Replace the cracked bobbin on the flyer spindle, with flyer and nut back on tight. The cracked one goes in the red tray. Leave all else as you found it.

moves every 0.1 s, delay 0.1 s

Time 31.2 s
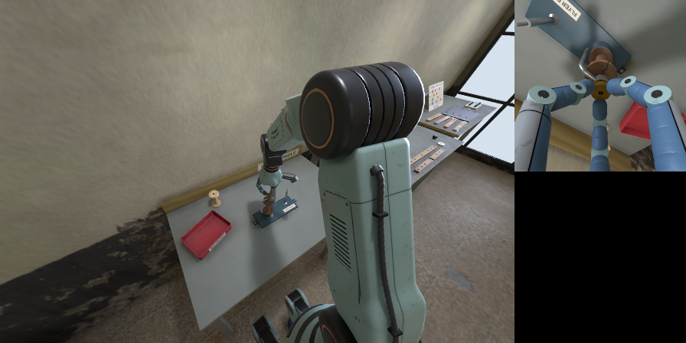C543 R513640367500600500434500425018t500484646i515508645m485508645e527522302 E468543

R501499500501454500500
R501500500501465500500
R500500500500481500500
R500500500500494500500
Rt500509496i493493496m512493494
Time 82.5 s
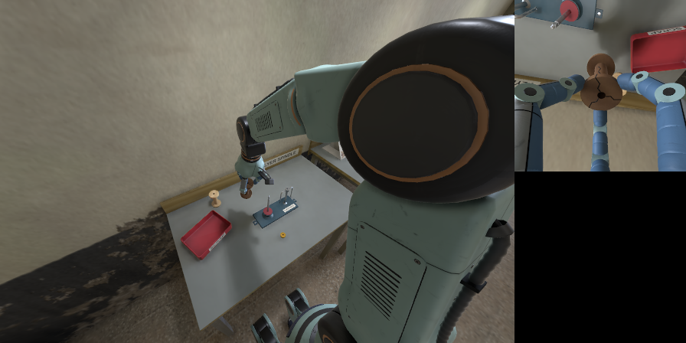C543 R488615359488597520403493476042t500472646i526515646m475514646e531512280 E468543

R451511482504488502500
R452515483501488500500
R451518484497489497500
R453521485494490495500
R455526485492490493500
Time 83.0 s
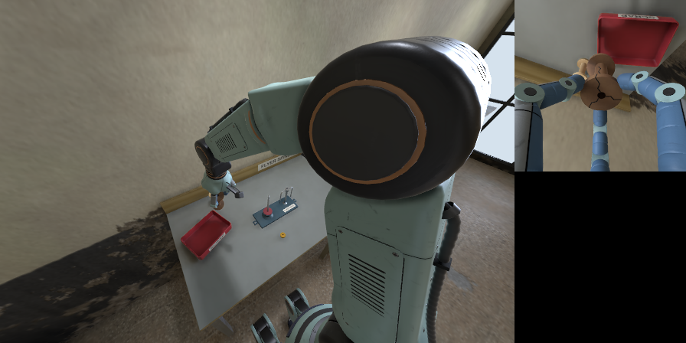C543 R462622350485597520411495455042t500472646i526515646m475514646e523515283 E468543

R458529486490490492500
R467534490491493493500
R477540493492496493500
R489533497494498495500
R497523499496499497500m520492492
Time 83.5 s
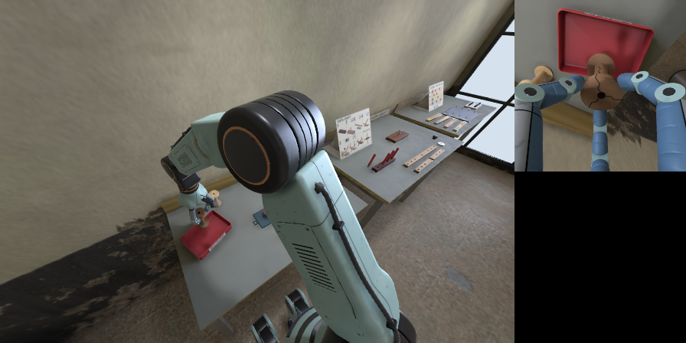C543 R444641344498600502417500445042t500472646i526515646m475514646e503528296 E468543

R501513500
hold
hold
hold
R500507500
R500516500
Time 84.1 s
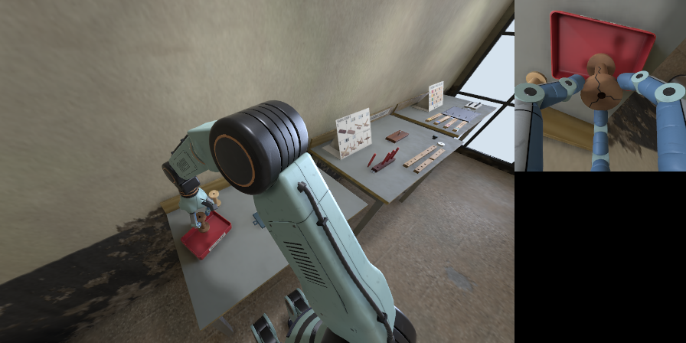C543 R444645344500600500417500444042t500472646i526515646m475515646e499532299 E468543

R500523500
R500526499
R500522499
R500516500i480490492m519490492
R500511500
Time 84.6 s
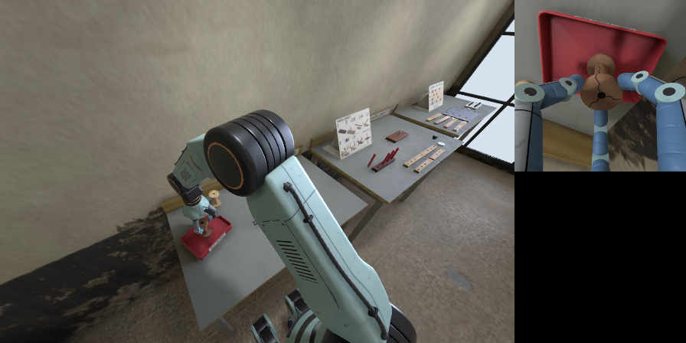C543 R444657344500600500417500444042t500472646i526515646m475515646e495537302 E468543

R500508500
R500506500
R500504500t500514495i479489491
R500502500
R500501500
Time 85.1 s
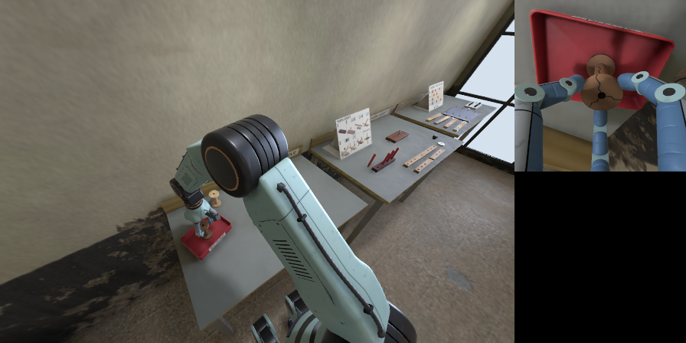C543 R444661344500600500417500444042t500472646i526515646m475515646e494539304 E468543

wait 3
R500501500
R500503500m520491492
R500505500
R500499500
R500499500
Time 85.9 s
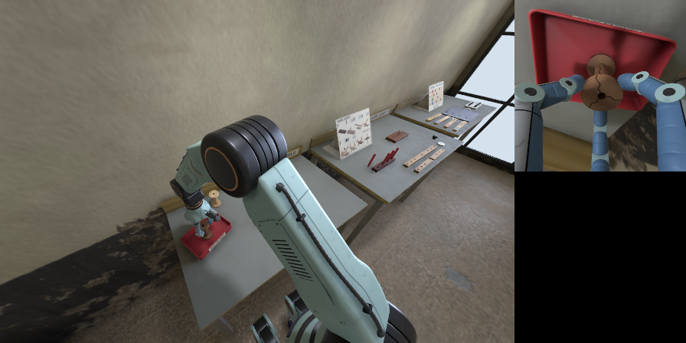C543 R444662344499600500417500444042t500473646i526515646m475515646e493540304 E468543

hold
hold
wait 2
Rt500507498i489494497m511496497
Rt500501500i499500500m501500500
Rt500498500i502501500m498501500
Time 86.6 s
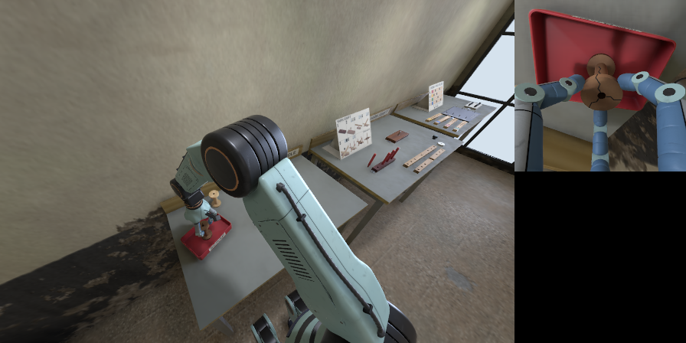C543 R444661344500600500417500444043t500472646i526516646m475515646e494540304 E468543

Rt500496500i503502500m496502500
Rt500490500i508504500m492504500
Rt500489500i509504500m492504500
Rt500493500i505502500m495503500
hold
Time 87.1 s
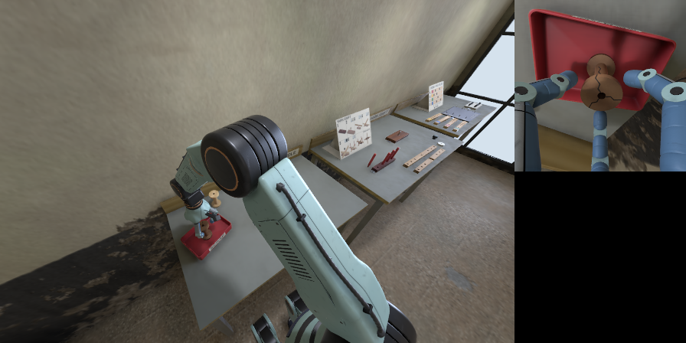C543 R444661344500600500417500444062t500461647i534520647m467519647e494540304 E468543

hold
hold
R500495500t500498500i501501500m498501500
R500486500
R501475502501500501500
R501464505502501502500
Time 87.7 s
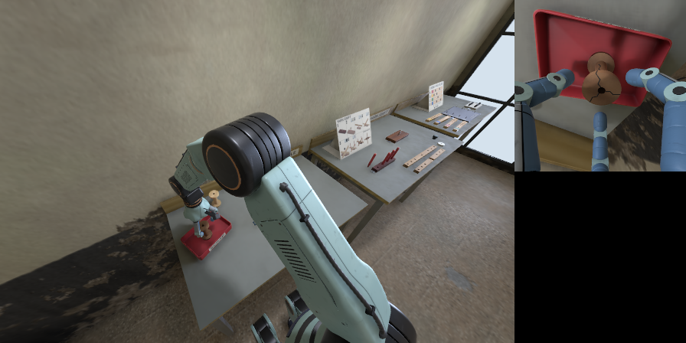C543 R444657344499600500417500444066t500459646i535520647m465521647e495538303 E468543

R503461511505502505500
R504466520509503509500
R506475527511505511500
R506482531511506511500
R505488536507506508500
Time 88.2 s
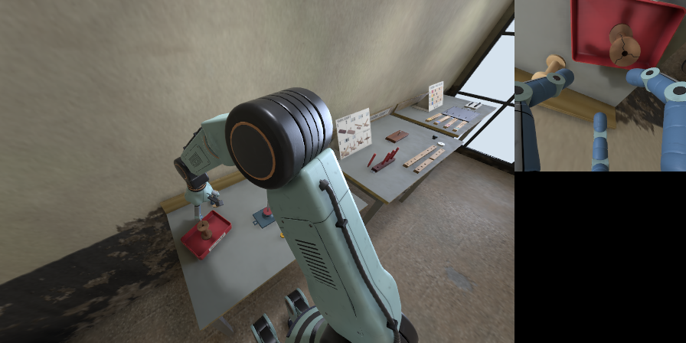C543 R446640354486598515414495449067t500459646i536521647m464521647e505528298 E468543

R504494545502506503500
R503503548496506497500
R501510547492506492500
R500517542489505491500
R500525533489504491500
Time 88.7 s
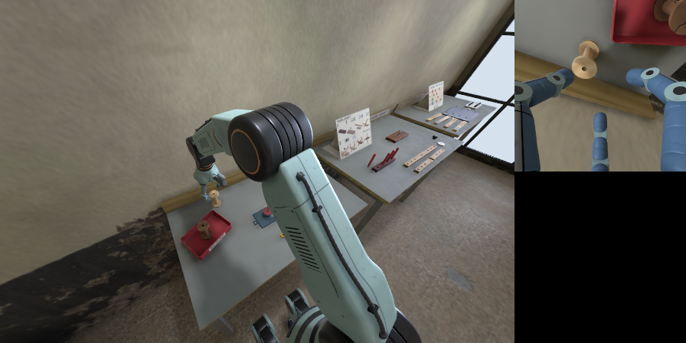C543 R448640378490599512409496459067t500459646i536521647m464521647e503536308 E468543

R500526521492503493500
R500522510495501495500
R500513503498500498500
R500506501
R500501500500500500500
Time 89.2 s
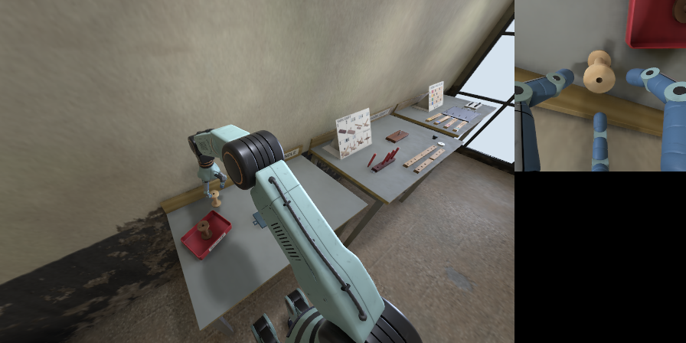C543 R448651386500600500407500462067t500459646i536521647m464521647e496555321 E468543

hold
hold
R498507502t500502500i497498500m503498500
R497514503t500508499i490494498m510494498
R498518503t500504499i495497499m505497499
R499517501t500500501i501501500m499500500
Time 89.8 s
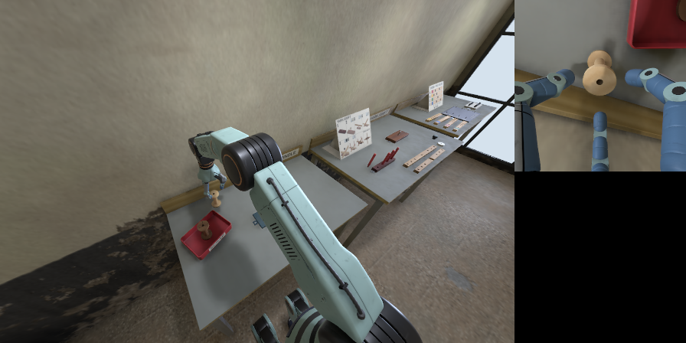C543 R448654386500600500407500462061t500461646i533519646m467519646e495558322 E468543

R500515500t500497501
R500513500i504502501m496502501
R500508500
hold
hold
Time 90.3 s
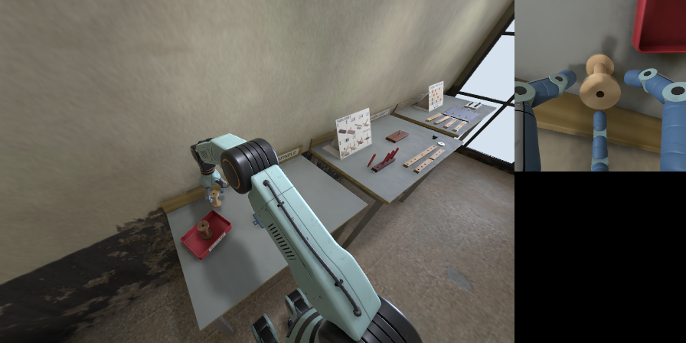C543 R448661387500600500407500462062t500461647i534519647m466519647e494562324 E468543

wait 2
R500500501t500505500i496498500m504498500
hold
Rt500506500i496498500m504498500
Rt500506500i496497500m504498500
Rt500506500i496497500m504498500
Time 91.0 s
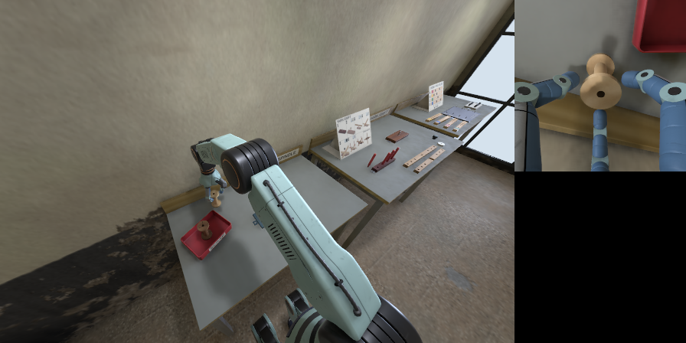C543 R447661387500600500407500462054t500466647i531518647m469518647e494562324 E468543

Rt500506500i496498500m504498500
Rt500506500i496498500m504498500
Rt500501500i495498500m504497500
Rt500504498i495497498m504497498
Rt500509496i488493495m512493495
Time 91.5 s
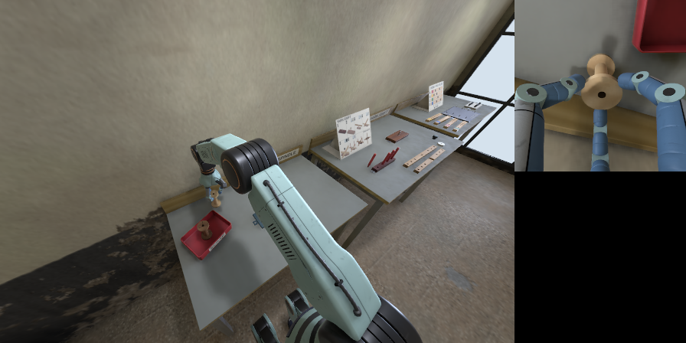C543 R447661387500600500407500462044t500472647i527516647m473516647e494562324 E468543

Rt500516494i482489492m519490492
Rt500516493i481489491m520489491
Rt500516494
Rt500515494
hold
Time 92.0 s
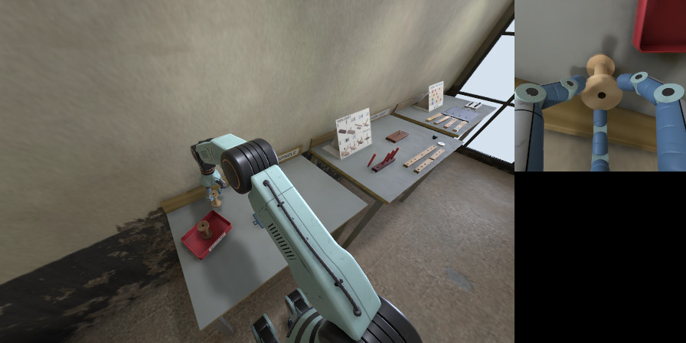C543 R447661387500600500407500462041t500474646i525515646m474515646e494562324 E468543

hold
R500490500
R500478500501500500500
R503464498503501502500
R507455497505501503500
R513449496508501506500
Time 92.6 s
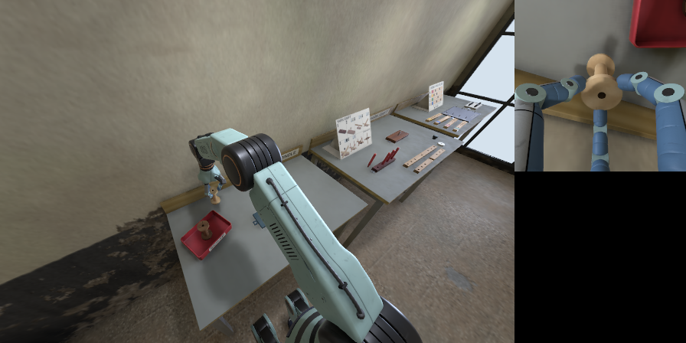C543 R448653387499600502407500463041t500474646i525515646m474515646e496556321 E468543

R518448494512502509500
R523451492513503509500
R527454491512503508500
R534461490508505506500
R540468488504506504500
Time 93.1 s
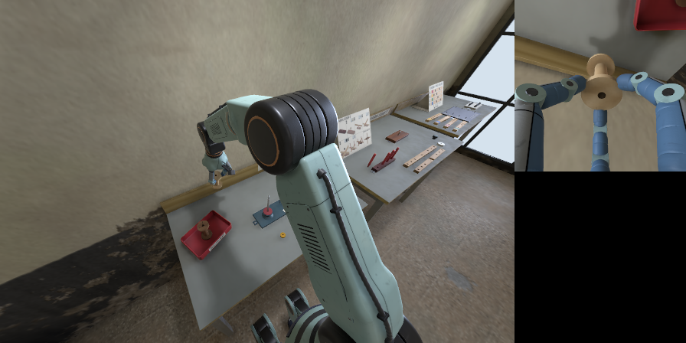C543 R458626384485596523406493466041t500474646i525515646m474515646e512528304 E468543

R546478487499507500500
R549487487494508497500
R551493487491509496500i482488492
R552496486489509495500
R552497486489509494500
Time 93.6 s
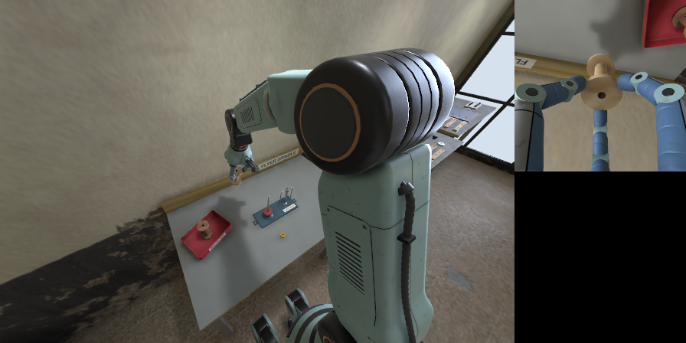C543 R483615376487597523402492479041t500474646i525515646m475515646e525517291 E468543

R552498486489508494500
R548501487489508495500
R542505490490507495500
R526512494492504496500
R511516498495502497500
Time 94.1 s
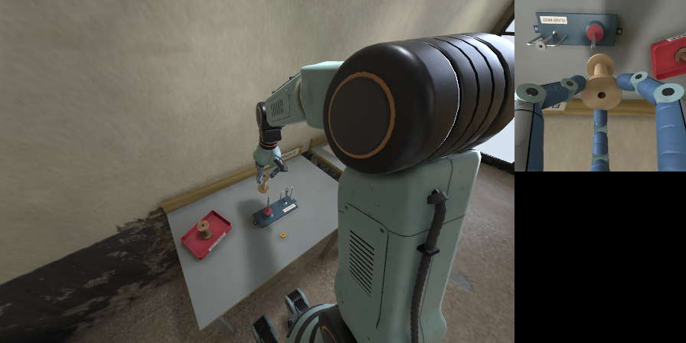C543 R509614368497600505400498495041t500474646i525514646m475515646e530515289 E468543

R503511500497501498500
hold
hold
hold
hold
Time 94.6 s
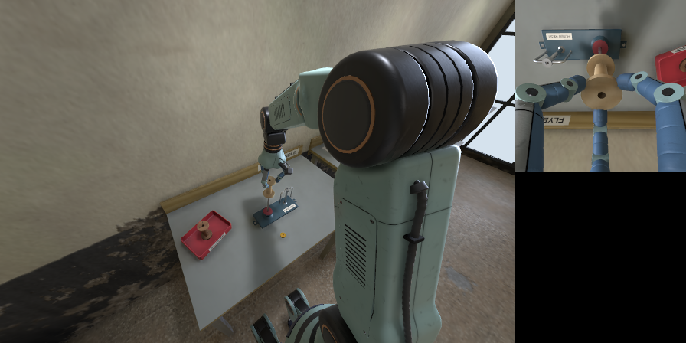C543 R513619367500600500400500497041t500474646i525514646m475515646e530516292 E468543

R500502500
R501505500501500501500
R501506500
R501505500500500501500
R501505501
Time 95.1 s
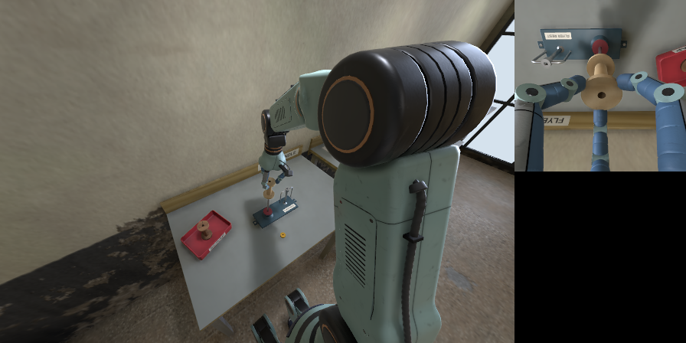C543 R513621367499600501400499497041t500474646i525514646m475515646e530516292 E468543

R500506501
R500506500
R500506499
R500506500
R500506500
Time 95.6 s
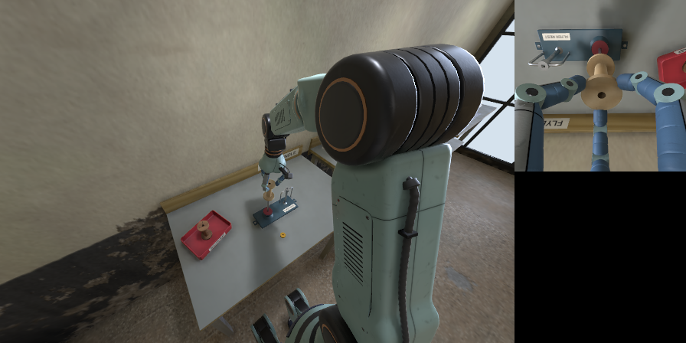C543 R513624367499600500400499497041t500474646i525514646m475515646e530517294 E468543

R500505500
R500504500
hold
hold
hold
R500506500
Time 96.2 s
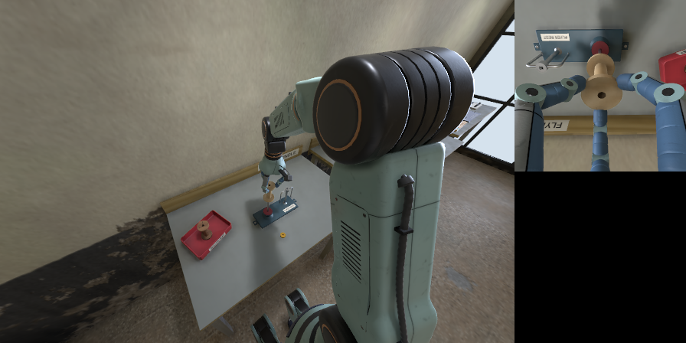C543 R513626367499600500400499497041t500474646i525514646m475515646e530518295 E468543

R500512500
R500516500
R500522500
R500533500
R500544499
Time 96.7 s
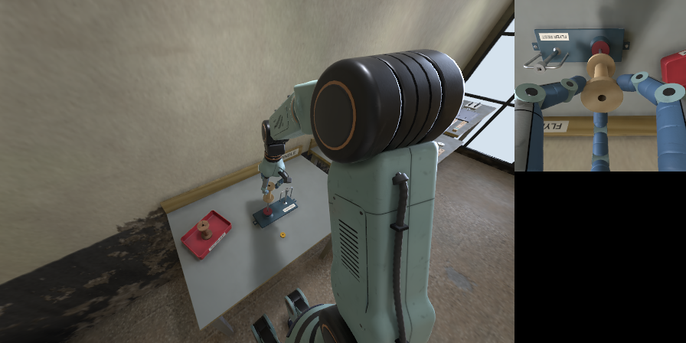C543 R513629368499600501400499497040t500474645i525515645m475515645e529519297 E468543

R500535500i481490492m518489493
R500528499
R500522500
R500515501
R500509500
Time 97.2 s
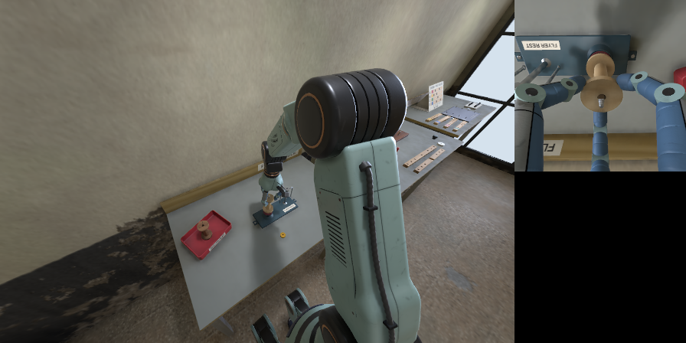C543 R513648367499600500400499497041t500473646i526514646m475515646e527525306 E468543

R500507500
hold
hold
R500500500
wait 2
R500502500
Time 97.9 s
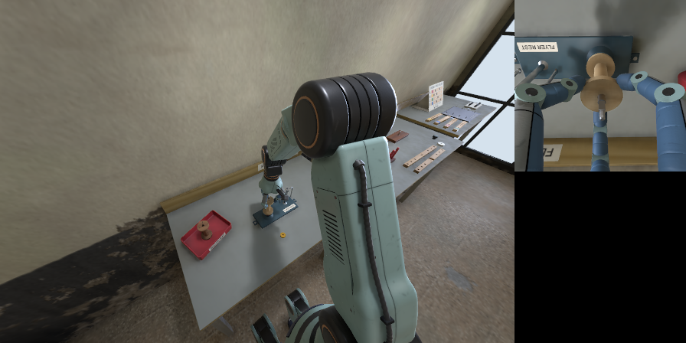C543 R513651367499600501400499497041t500473646i526514646m475515646e526526308 E468543

R500503500
R500503500
R500500500
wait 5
Ri482490492m517490493
Rt500507498i491495497m508495497
Rt500499500i500500501m500500501
Rt500498500i502501500m498501500
Rt500496500i504502500m497502500
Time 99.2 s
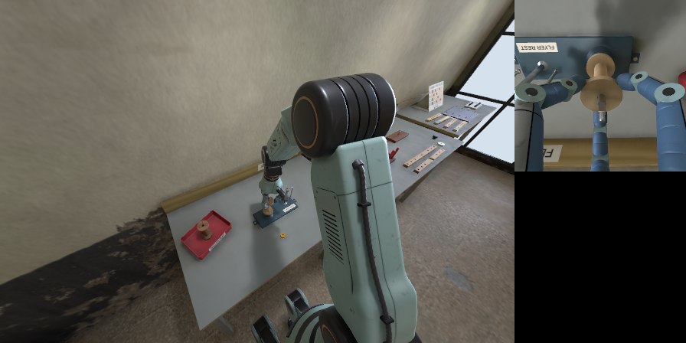C543 R513651367499600501400499497043t500472646i527515647m474515646e526526308 E468543

Rt500491500i507504500m493504500
Rt500491500i507505500m493504500
Rt500494500i503503500m496502500
Ri501501500
R500494500
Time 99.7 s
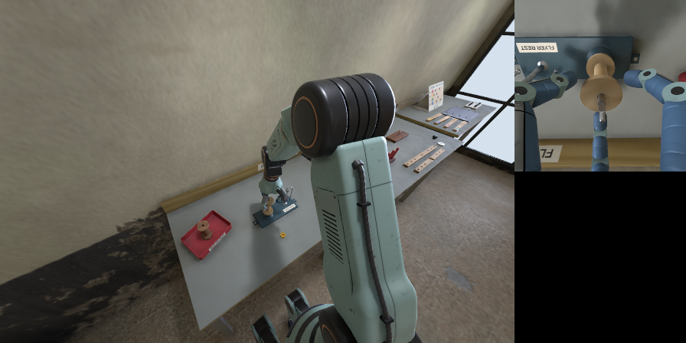C543 R513651367499600500400499497060t500462647i533519646m467519646e526526308 E468543

R500484500t500501500
R500470500t500502500i498499500m502499500
R501458501t500507498i491495498m509495498
R511461508t500505500i496498500m504498500
R525475519i496498501m503498501
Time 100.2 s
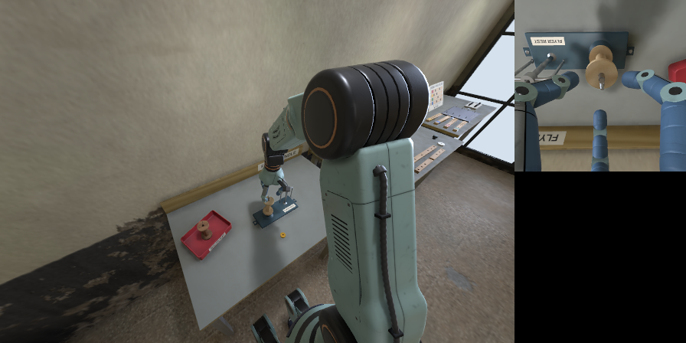C543 R514637368499600501400499497051t500466646i529517646m471517645e528522302 E468543

R535490529t500502501i498499501m502499501
R540503532500500499500t500499500i500500501m500500501
R537517529t500505499i494496498m506497498
R529529523500500499500t500504500i496497500m504498500
R518534515
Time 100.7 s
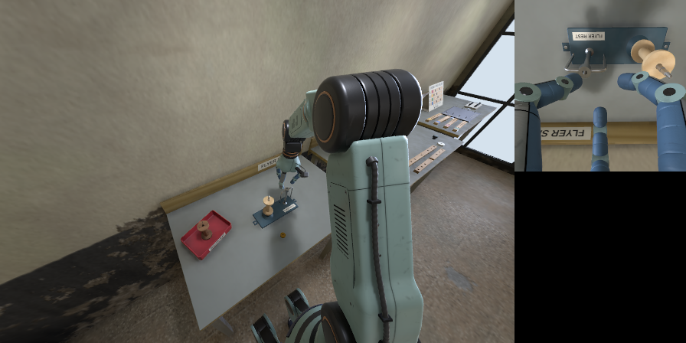C543 R532638382499600500400499497043t500470646i525515646m474515646e533525309 E468543

R508531506t500499500i500500501m499500500
R502525501t500504499i494497498m506497498
R500520500t500501500i498499499m501500500
R500513500t500506499i492495497m507496498
Rt500510496i487493494m512493495
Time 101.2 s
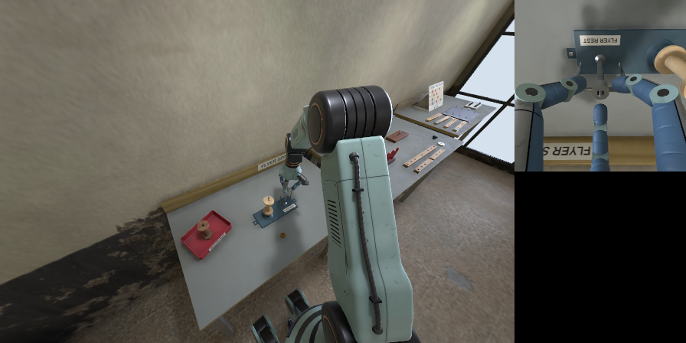C543 R536652385500600500400500497034t500474646i520512645m479513645e535533318 E468543

Rt500502500i498499500m502498500
Rt500496502i506504503m495503503
R500500500t500493503i510506504m491505504
Rm494503502
Rt500499500i503502500
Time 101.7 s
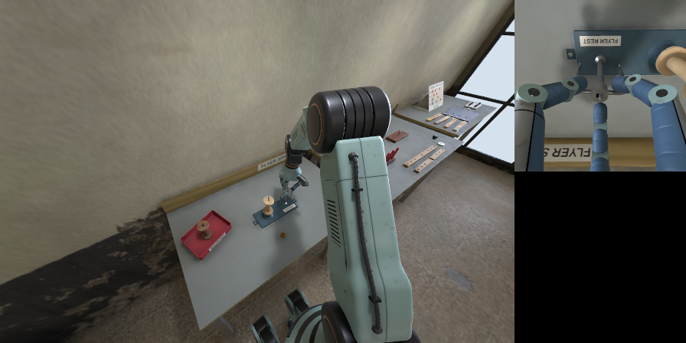C543 R536652385500600500400500497035t500474646i522512646m478513646e535533319 E468543

R500500500500503500500
R500500500500505500500
R500500501500505500500
R501500501500505500500
hold
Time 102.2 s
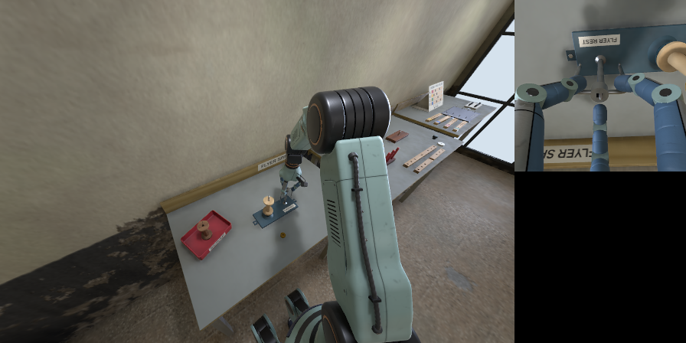C543 R536652385500600500400500504037t500474646i523513646m477513647e535533319 E468543

hold
Rm501500500
Rt500504500i497498500m504498500
hold
Rt500504500m504498500
Rt500504500i497498500m504498500
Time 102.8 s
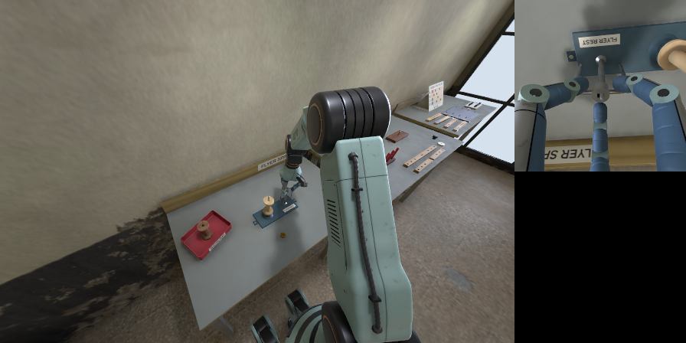C543 R536652385500600500400500505031t500477646i521512646m480512647e535533319 E468543

Rt500504500i497498500m504498500
Rt500504500i497498500m504497500
Rt500504500i496498500m504497500
Rt500499500i496498500m504497500
Ri496498500m505498500
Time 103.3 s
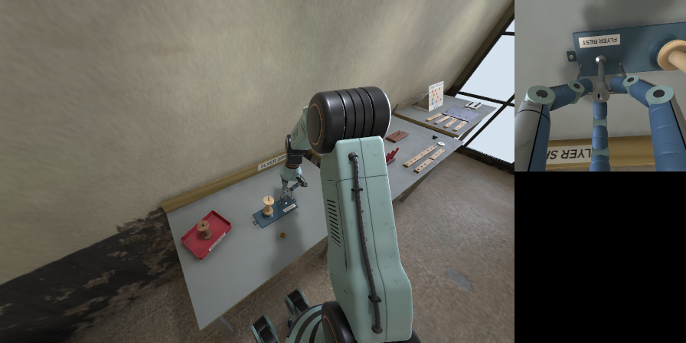C543 R536652385500600500400500505022t500481647i518510647m485508647e535533319 E468543

Ri495497500m501500500
Ri494497500
Ri494497499
hold
Rt500506498i490495495m510495496
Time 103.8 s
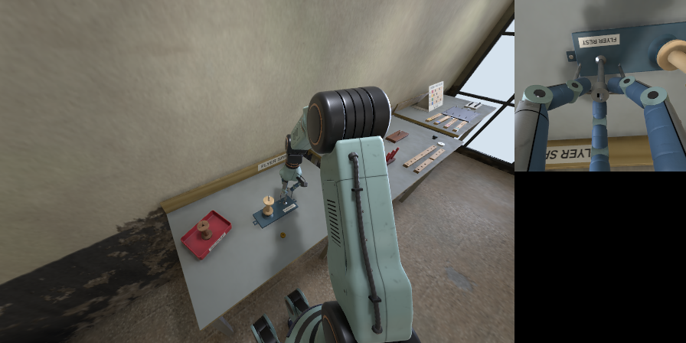C543 R536652385500600500400500505022t500479647i516509648m485508647e535533319 E468543

Rt500512495i483491490m517491491
Rt500516493i478488486m522489487
Rt500509496i485492492m515492492
Rt500508496i484492491m516492491
R500500500i485493492m515492492
hold
Ri485494492
R500494500
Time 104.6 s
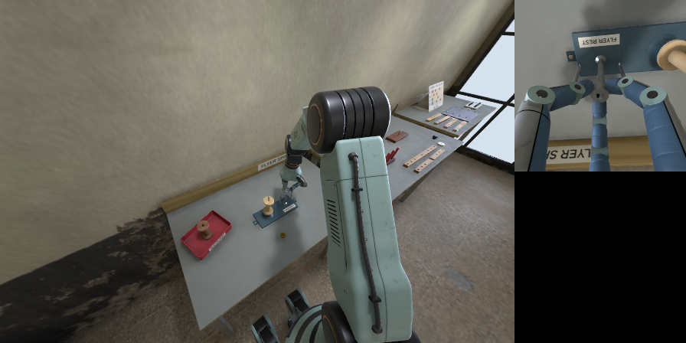C543 R536652385500600500400500505016t500483645i515507647m487507647e535533319 E468543

R500486500
R501479499
R502476497500499500500
R507478486500497500500t500509496i483493491m517492490
R513483472500494500500t500511495i481492490m519491489
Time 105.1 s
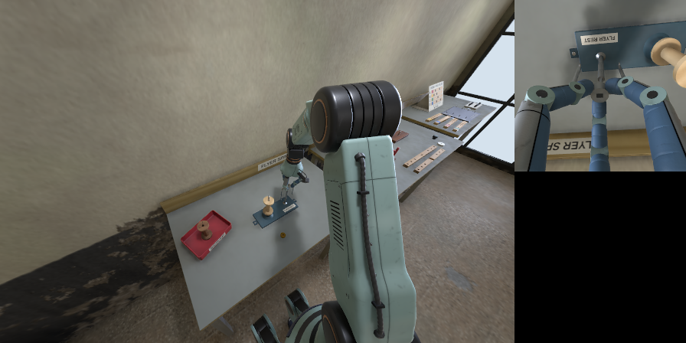C543 R536644384500600500400500505016t500483645i515507647m486506647e535530315 E468543

R502487463500494500500t500512494i480491488m520490487
R480488462499496499500
R464490463499498499500
R457491465m520490488
R458493481
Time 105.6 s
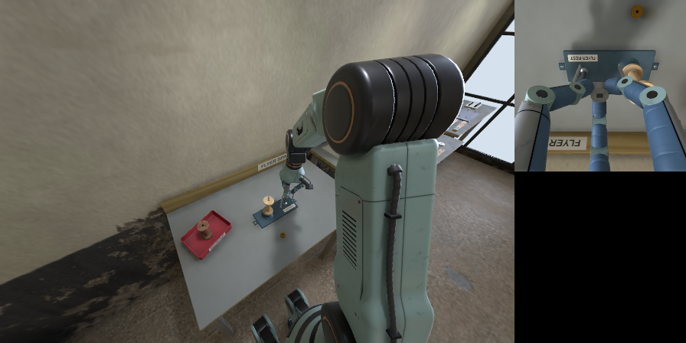C543 R531637366500600501400500497016t500483645i514506646m487506646e533519299 E468543

R460496503
R469501516
R482505516
R492505510
R498502504
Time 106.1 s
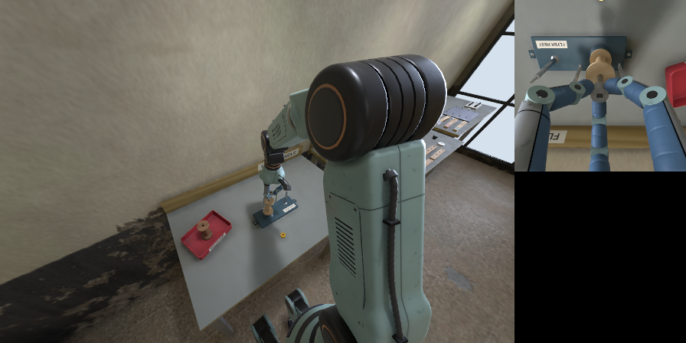C543 R513636366501600500400501497016t500483645i514506646m487506646e528520299 E468543

R500500501
hold
hold
R500500500500502501500
R500500500500505501500
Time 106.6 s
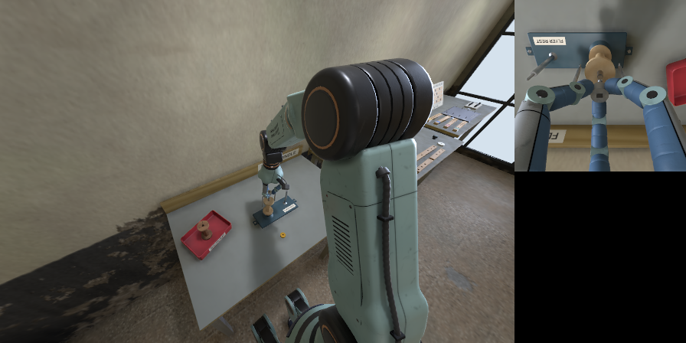C543 R513637367500600500400500497016t500483645i514506646m487506646e528521300 E468543

R500500500500505500500
hold
Ri480493489
hold
hold
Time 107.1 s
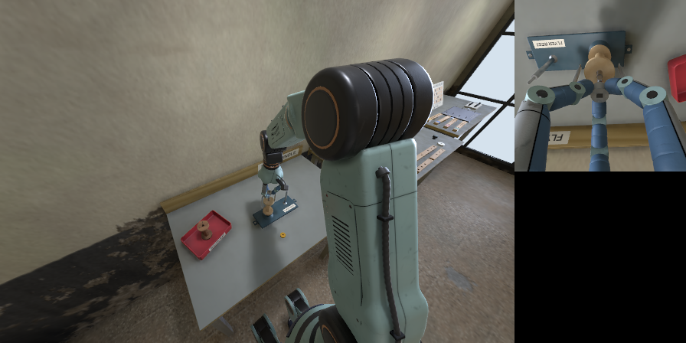C543 R512637367500600500400500502016t500483645i514506646m487506646e528521300 E468543

R500501500
R500503500
R500505500
R500506500
R500505500
R500505500
